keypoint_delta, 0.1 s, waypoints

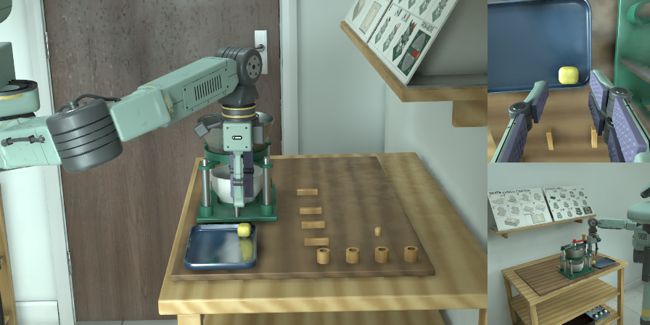R -21 486 1413, -1 100 0, 9 0 100, 46. Base. Camera 589, -1 29 96, 100 3 0

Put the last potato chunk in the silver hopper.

R502511502504500499504500499 B500500500
